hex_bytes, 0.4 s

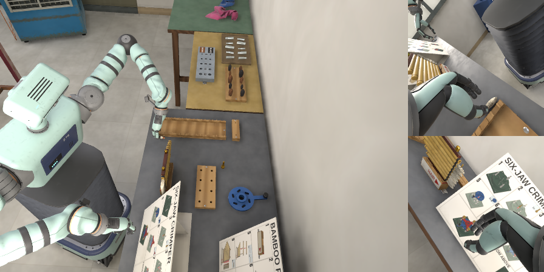R -233 940 323, 0 100 1, 99 0 17, 21, tips 13 23 104, 17 57 106, 3 56 105. L -172 1015 818, 2 99 17, 17 -17 97, 26, tips 13 -20 104, 18 -58 105, 3 -58 105. Base. Camera 1063, 4 78 62, 100 -5 0

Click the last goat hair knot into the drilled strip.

800800800800800800BCA8008008008008008008008008007A8785943800800800AD9800800800800800800800800800800800800
